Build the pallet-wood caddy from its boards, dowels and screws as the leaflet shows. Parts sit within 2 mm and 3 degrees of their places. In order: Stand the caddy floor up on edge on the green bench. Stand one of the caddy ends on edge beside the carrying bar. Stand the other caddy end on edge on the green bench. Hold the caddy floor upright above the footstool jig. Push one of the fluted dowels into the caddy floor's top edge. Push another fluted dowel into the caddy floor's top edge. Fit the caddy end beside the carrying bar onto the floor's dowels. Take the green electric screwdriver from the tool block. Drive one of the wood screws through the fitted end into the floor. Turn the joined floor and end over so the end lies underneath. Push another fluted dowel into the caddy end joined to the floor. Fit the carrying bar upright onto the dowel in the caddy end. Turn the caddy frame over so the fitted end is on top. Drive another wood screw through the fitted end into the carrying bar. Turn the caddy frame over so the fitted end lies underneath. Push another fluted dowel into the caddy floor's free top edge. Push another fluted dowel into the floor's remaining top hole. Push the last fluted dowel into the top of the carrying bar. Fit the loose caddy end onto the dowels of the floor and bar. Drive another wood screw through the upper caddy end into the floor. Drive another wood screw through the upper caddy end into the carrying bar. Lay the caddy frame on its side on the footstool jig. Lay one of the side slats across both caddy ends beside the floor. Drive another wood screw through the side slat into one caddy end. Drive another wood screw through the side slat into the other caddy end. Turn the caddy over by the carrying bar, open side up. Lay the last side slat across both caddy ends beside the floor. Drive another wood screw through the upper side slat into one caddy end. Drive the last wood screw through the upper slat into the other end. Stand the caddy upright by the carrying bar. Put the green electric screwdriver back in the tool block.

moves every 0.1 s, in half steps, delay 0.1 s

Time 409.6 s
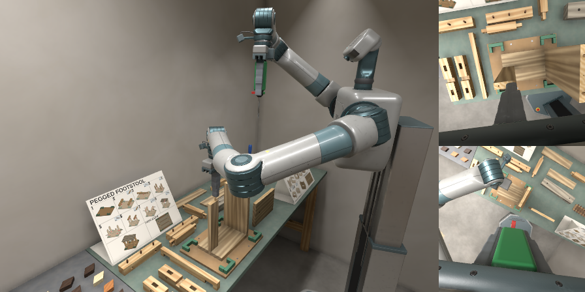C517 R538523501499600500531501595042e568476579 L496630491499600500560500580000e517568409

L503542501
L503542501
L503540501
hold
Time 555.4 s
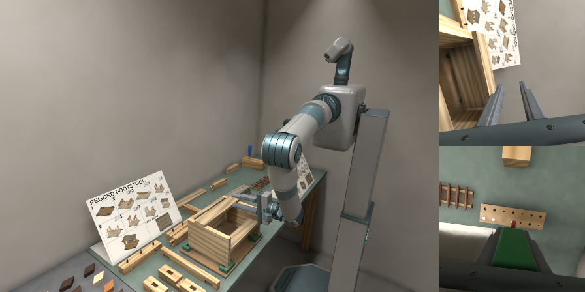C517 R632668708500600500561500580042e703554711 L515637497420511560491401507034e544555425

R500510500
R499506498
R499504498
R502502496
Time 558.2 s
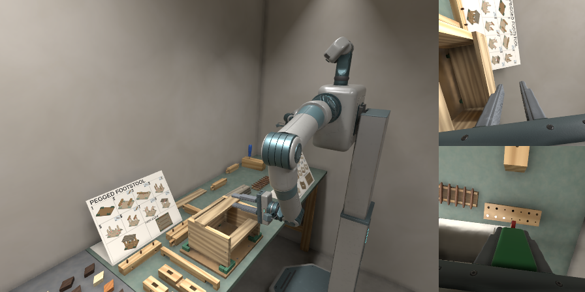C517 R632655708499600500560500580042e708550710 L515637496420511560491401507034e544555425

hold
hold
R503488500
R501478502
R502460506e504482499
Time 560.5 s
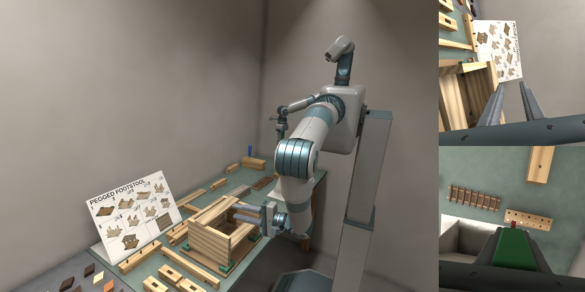C517 R609640689500600500552500585042e686545692 L514637463415511551490401506034e553555390

B480562545
B480562546
B481560545
B483555542
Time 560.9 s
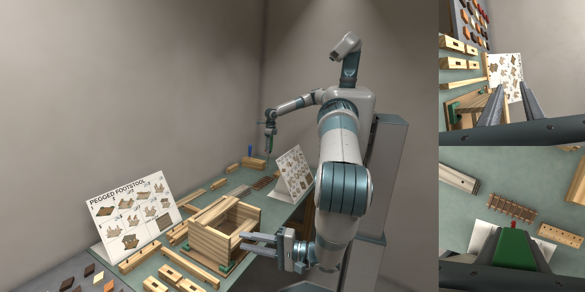C517 R582640655500600500540500592042e657545669 L519637418409511539490401504034e566555351

B485548536
B488540530
B491530522
B495518514
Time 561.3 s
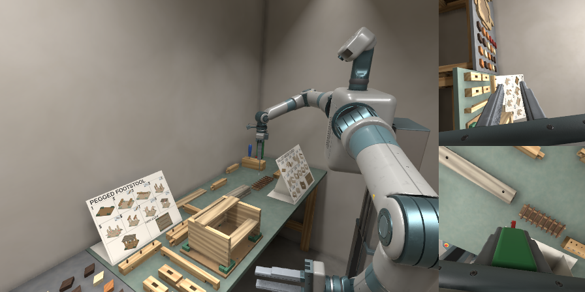C517 R566639629500600500531499595042e643545654 L525638387405511531489401503034e577555330

hold
hold
hold
hold
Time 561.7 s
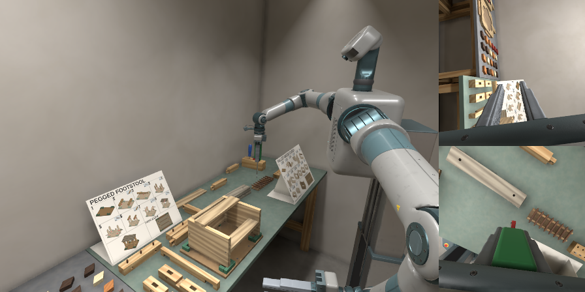C517 R562640623500600500529500596042e639545649 L528637381405511528489401503034e580555324

hold
hold
hold
hold
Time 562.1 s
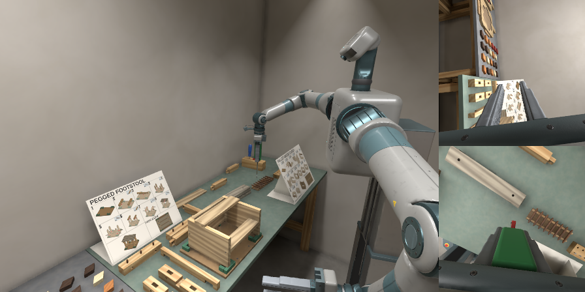C517 R562640623500600500529500596042e639545649 L528637381405511528489401503034e580555324

hold
R500498500
R490494495500502500500
R474490485503504501500
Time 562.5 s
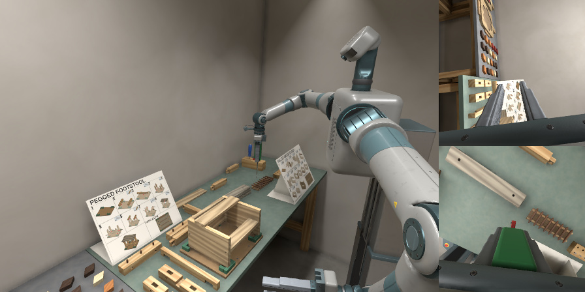C517 R562640624500600500529500596042e638545649 L528637381405511528489401503034e580555324

R449484472503508501500
R426480458505512503500
R411476448505514503500
R405474442505514503500
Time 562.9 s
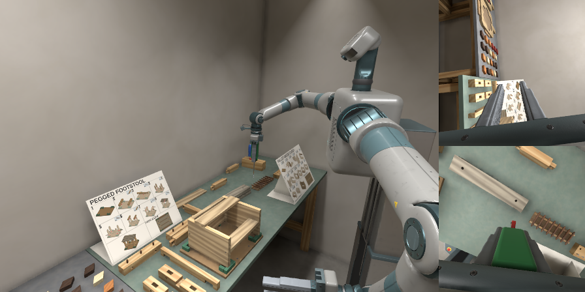C517 R553638618499600502534499594042e626545648 L528637381405511528489401503034e580555324

R403472436505514503500e389492478
R403470429504512505500e384488471
R406468426504512505500
R409468423504510505500
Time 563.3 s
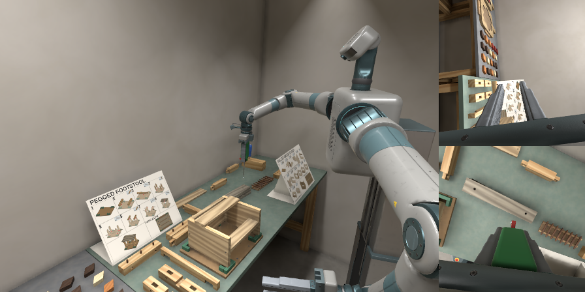C517 R537634609499600504541497591042e611544645 L528637381405511528489401503034e581555324

R408464419501510504500
R411466416501508504500
R415466413499508504500
R418466410499506504500e401486443
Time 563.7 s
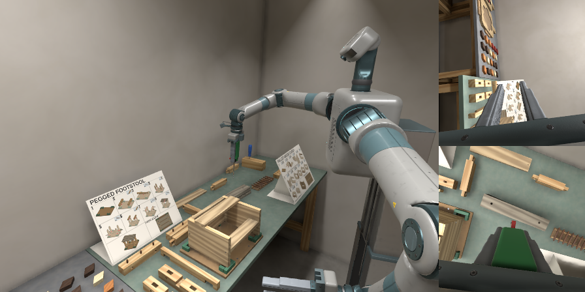C517 R521629595497600506546496588042e592543638 L528637381405511528489401503034e580555324

R421464407499506504500
R424464402499504504500
R429466398499504504500
R433468397
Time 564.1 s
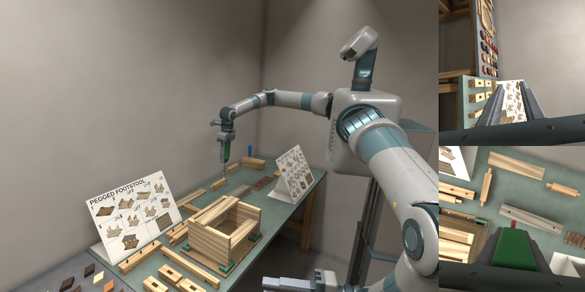C517 R507624579495600506550497587042e575540627 L528637381405511528489401503034e580555324

R439470397499502503500e420488424
R445470396497502503500e423488421
R450472392497504503500e429486419
R455474388496504501500
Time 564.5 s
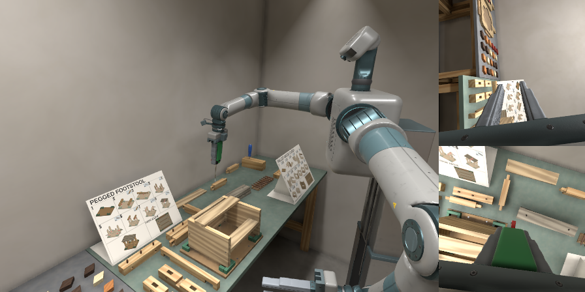C517 R494618558494600506551498586042e558538611 L528637381405511528489401503034e581555324

R459478387
R463478388498502501500
R469480386497504499500
R473482385496504499500e448494405
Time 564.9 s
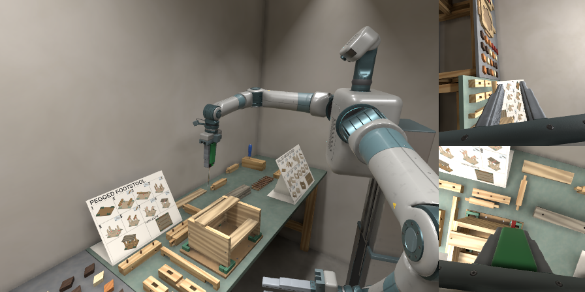C517 R486615538494600504553499585042e547538595 L528637381405511528489401503034e580555324

R476484382496506499500
R480484381
R485484377497506499500
R489486376497506497500
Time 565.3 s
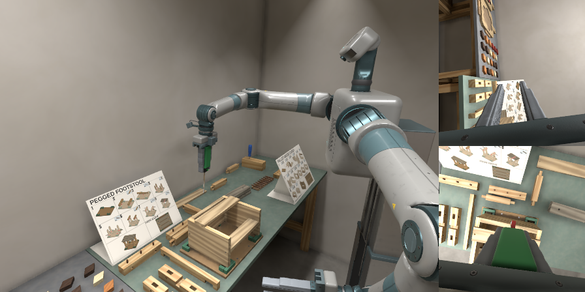C517 R482613518496600503556500583042e540537578 L528637381405511528489401503034e580555324

R491486377497506497500e467502387
R496490380497506497500e475502391
R501494387e480500395
R503502401497504499500e486512406
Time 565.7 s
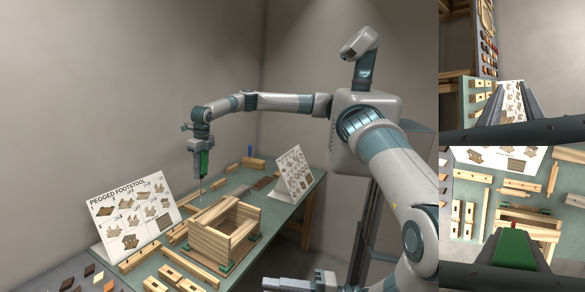C517 R480611498498600502558500581042e536537563 L528637381405511528489401503034e580555324

R503516428497504499500e489518424
R503532455e493524450
R504534480
R505528494
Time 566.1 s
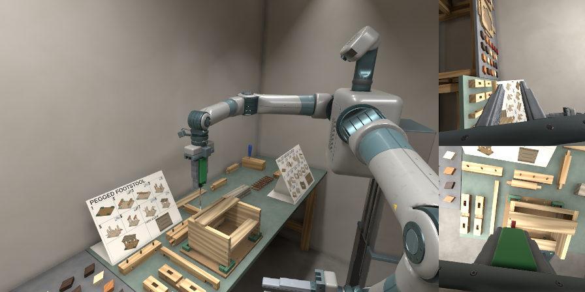C517 R480614484500600501560499580042e534540550 L528637381405511528489401503034e580555324

R504514501
hold
R504498501
hold
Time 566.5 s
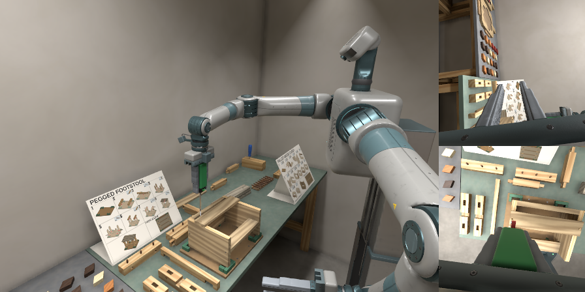C517 R480618483499600500560500580042e534542549 L528637381405511528489401503034e580555324

R503496501
hold
R503500503
R505506503
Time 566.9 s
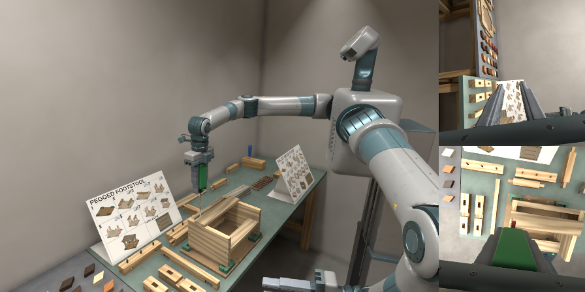C517 R480619483499600500560500580042e534542549 L528637381405511528489401503034e580555324

R505514503
R503520503
R503524503
R503524503
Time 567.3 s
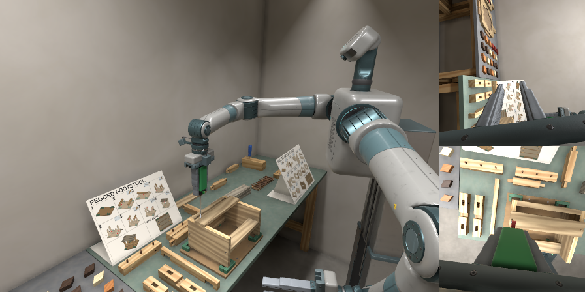C517 R480622483499600501560500580042e534544549 L528637381405511528489401503034e580555324

R505518503
R505514503
R505510503
R503512503
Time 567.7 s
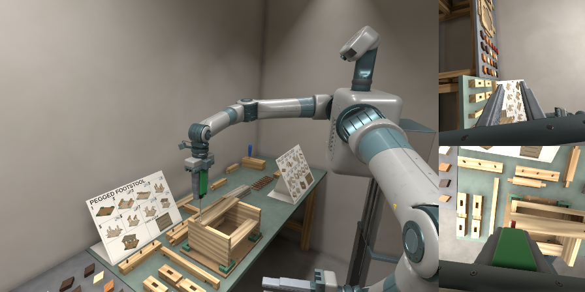C517 R480626483499600500560500580042e534546549 L528637381405511528489401503034e580555324

R503512501
R503512501
R504508501
R504504501
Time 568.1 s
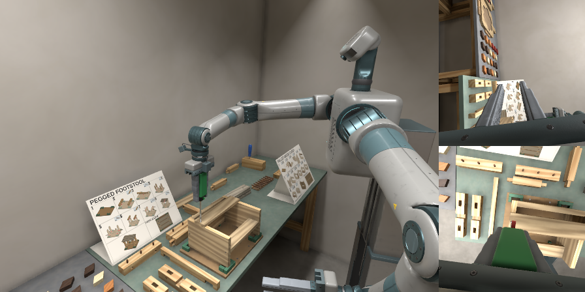C517 R480629483499600500560500580042e534549549 L528637381405511528489401503034e580555324

hold
R503498501
hold
hold
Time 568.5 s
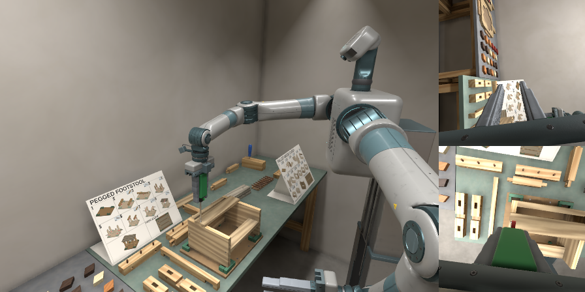C517 R480629483499600501560500580042e534549549 L528637381405511528489401503034e580555324

hold
R503502501
R503508503
R505514503
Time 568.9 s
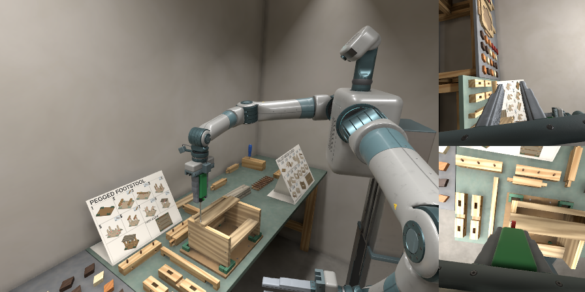C517 R480629483499600500560500580042e534549548 L528637381405511528489401503034e580555324

R505518503
hold
R503520503
R503522501
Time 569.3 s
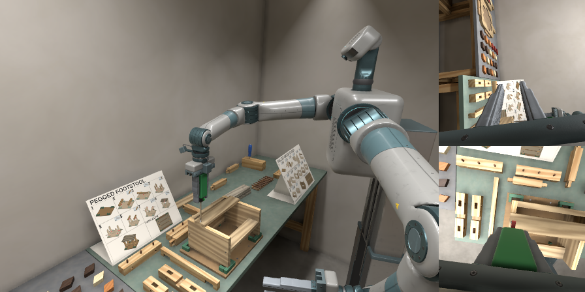C517 R480629483499600500560500580042e534549548 L528637381405511528489401503034e581555324

hold
hold
hold
hold
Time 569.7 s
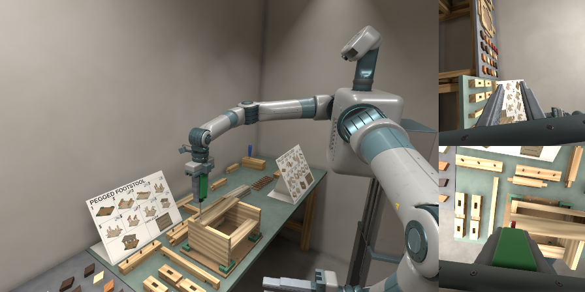C517 R480630483499600501560500580042e534550548 L528637381405511528489401503034e581555324

R503520503
hold
R503520503
hold
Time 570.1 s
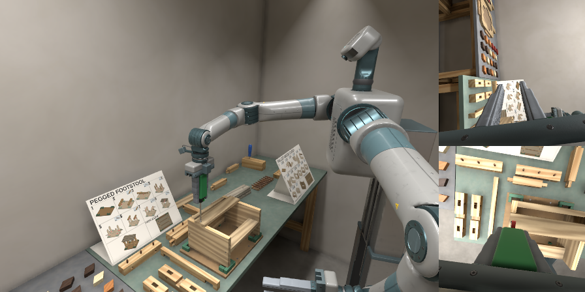C517 R480630483499600501560500580042e534550548 L528637381405511528489401503034e580555324

R503520501
R503520501
R503520501
hold
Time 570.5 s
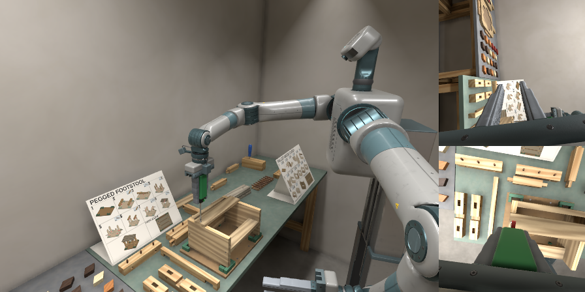C517 R480631483499600501560500580042e534550548 L528637381405511528489401503034e580555324

R503520503
R503520503
R503520503
R503520501
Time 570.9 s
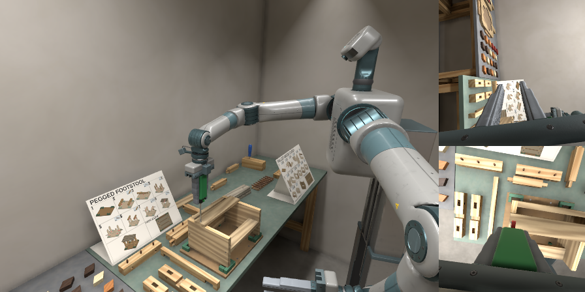C517 R480631483499600500560500580042e534550548 L528637381405511528489401503034e580555324

R503522501
hold
hold
hold
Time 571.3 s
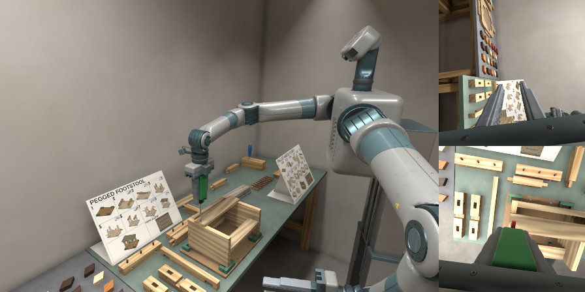C517 R480631483499600501560500580042e534551547 L528637381405511528489401503034e580555324

R503520503
R503522503
hold
hold
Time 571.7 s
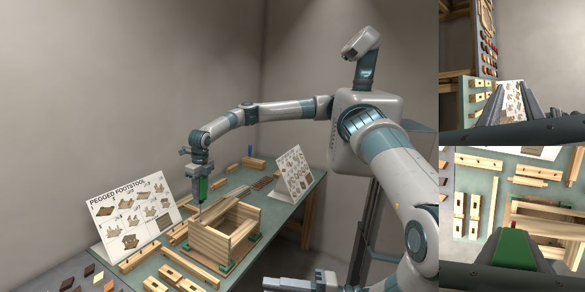C517 R480632483499600500559500580042e534551548 L528637381405511528489401503034e580555324

hold
R503522501
hold
hold
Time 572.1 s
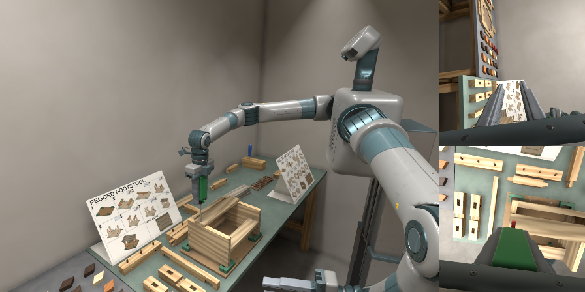C517 R480632483500600501559500580042e534551548 L528637381405511528489401503034e580555324

hold
R503522503
hold
hold
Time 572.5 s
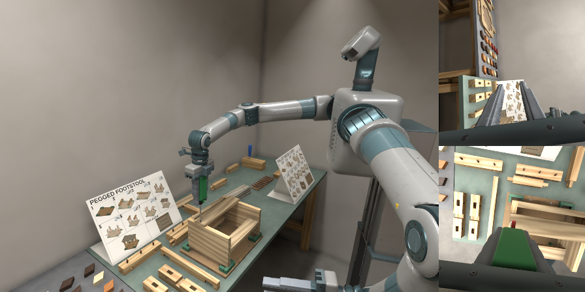C517 R480632483499600501559500581042e534551548 L528637381405511528489401503034e580555324

hold
R503522501
hold
hold
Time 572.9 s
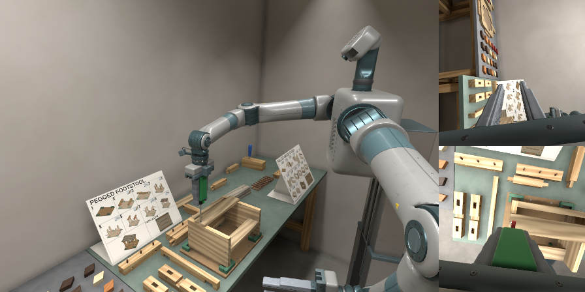C517 R480632483500600501559500581042e534552547 L528637381405511528489401503034e580555324

hold
hold
R503520503
R503522503
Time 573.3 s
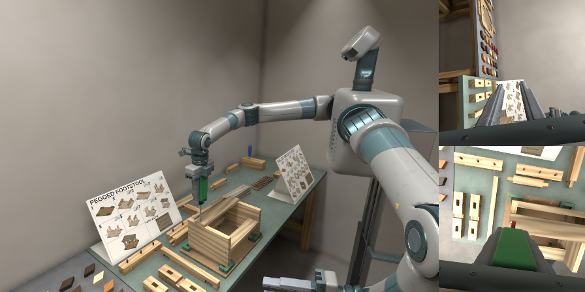C517 R480633483499600501559500581042e534552547 L528637381405511528489401503034e580555324

hold
hold
hold
hold
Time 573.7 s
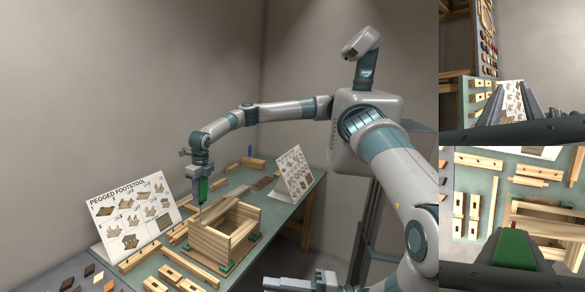C517 R480633483499600501559500581042e534552548 L528637381405511528489401503034e580555324

hold
R503522501
hold
hold
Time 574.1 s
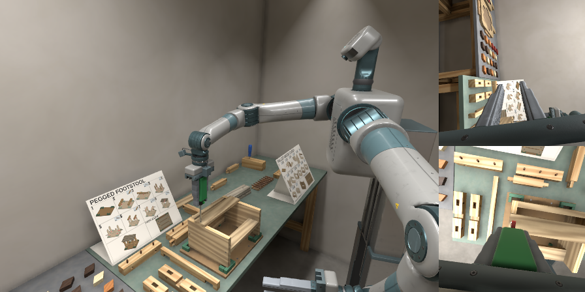C517 R480633483499600501559500581042e534552547 L528637381405511528489401503034e580555324

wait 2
R503516503
R503512503498506501500
R505500503
R505486503498506501500
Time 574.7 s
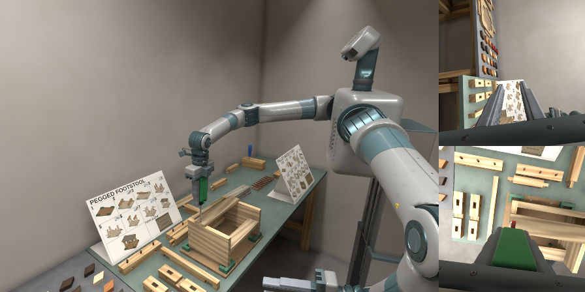C517 R480633483499600500559500580042e534552548 L528637381405511528489401503034e580555324

R505466503500506500500
R502446506
R496432516
R492426530
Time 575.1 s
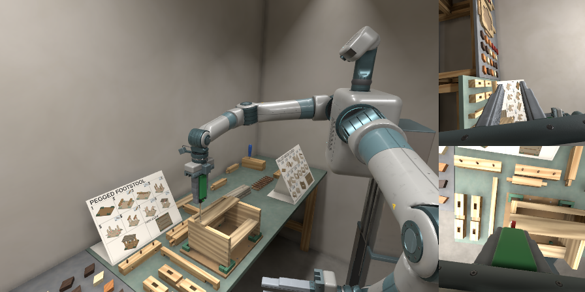C517 R480629483500600500562500579042e534550549 L527637381405511528489401503034e580555324

R483430547
R478440557e501462525
R479454553
R485466540
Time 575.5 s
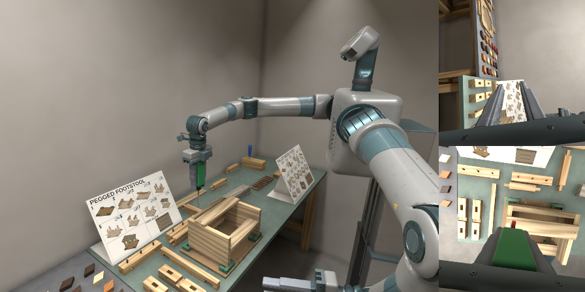C517 R476617491500600500562500578042e534542555 L528637381405511528489401503034e580555324

R494478521
hold
hold
R503496503
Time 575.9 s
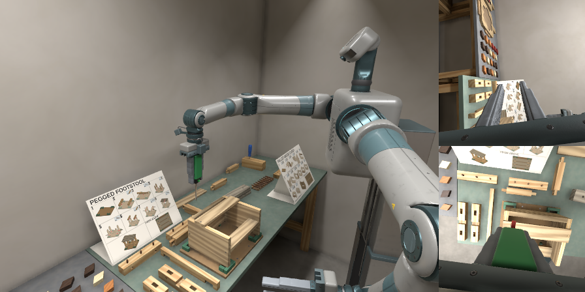C517 R474614495500600500562500579042e534540556 L528637381405511528489401503034e580555324

hold
hold
hold
R505498503
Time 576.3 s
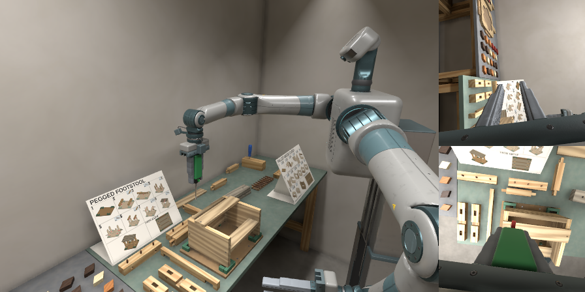C517 R474614495500600500562500579042e534540556 L528637381405511528489401503034e580555324

hold
R506496505
R505496503
hold
hold
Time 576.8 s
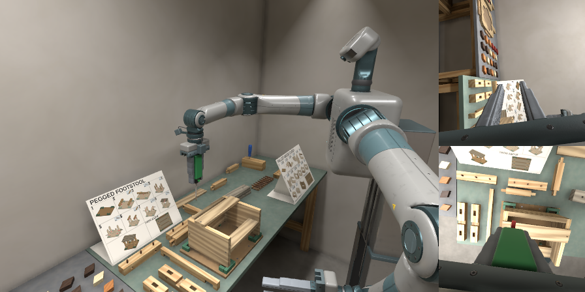C517 R475614495500600500562500579042e534540557 L528637381405511528489401503034e580555324

hold
B495494500
B487484500
B479472499
B472463498
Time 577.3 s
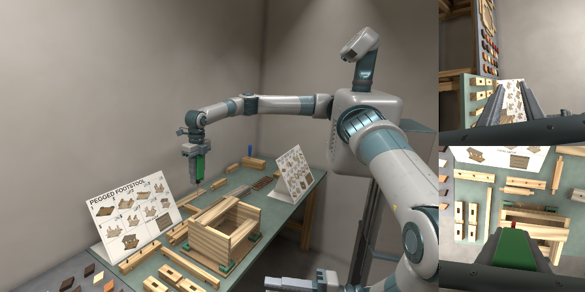C517 R480615499500600501562499578042e541540562 L533638384405511528489401503034e586555328

B466456498
B463452499
B463452499
B465455499
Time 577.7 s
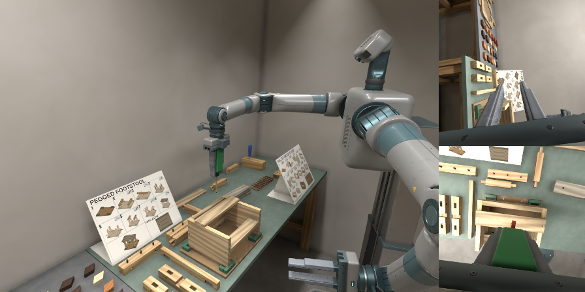C517 R502613516499600500562500578042e562540577 L555637401405511529490401503034e606555343

R496500495500500500500 B470461498
B476469499
R498498501 B484479499
B492490500
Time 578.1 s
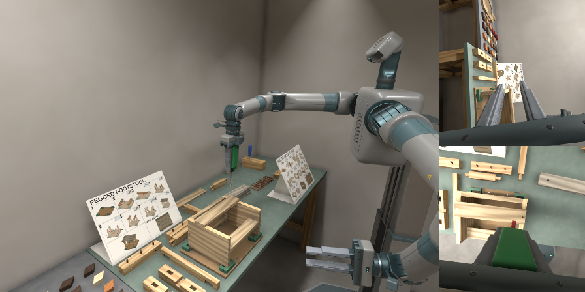C517 R516614526499600500563501578042e574541585 L568637411405511529489401503034e618555352

hold
hold
hold
hold
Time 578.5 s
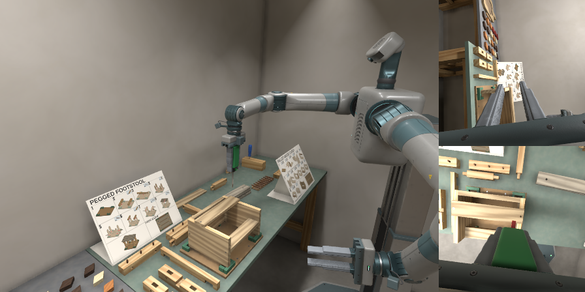C517 R516615525500600500563500578042e577541587 L567638411405511529489401503034e620555354

hold
hold
hold
hold
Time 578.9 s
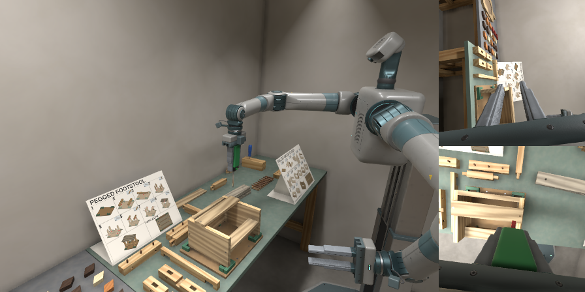C517 R517614527499600500563501578042e577540588 L569637412405511529489401503034e620555354

hold
hold
hold
hold
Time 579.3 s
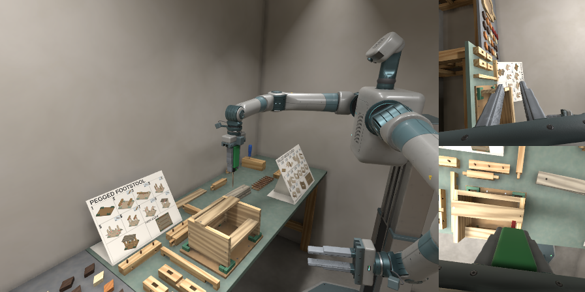C517 R516614526500600500563500578042e577540587 L568638411405511529489401503034e621555354

R513498515
R522502529
R536506554
R551510574
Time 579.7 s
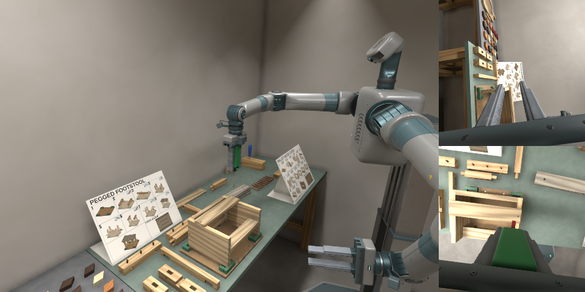C517 R519615530499600500563500578042e578541593 L569637411405511529489401503034e620555354

R561512592
R567514598e534502607
R568516600
R568516600
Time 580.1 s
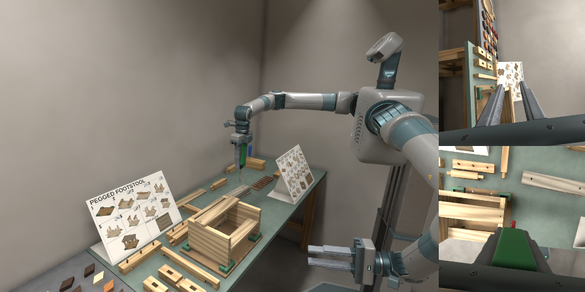C517 R529618547499600500563501578042e584541613 L569637412405511529489401503034e620555354

R568516600
R566516601
R566516601e556506589
R566516601499498498500e562500589
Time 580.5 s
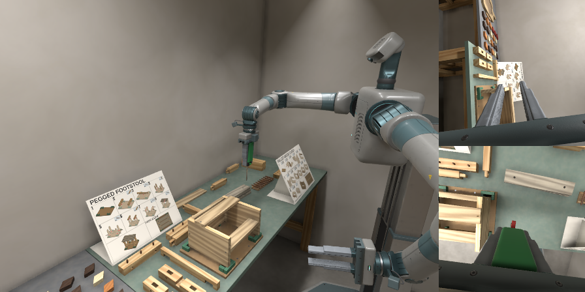C517 R539621562499600500563501578042e591543626 L569637411405511529489401503034e620555354

R568514600
R568514600
R568514600
R566516601502500499500
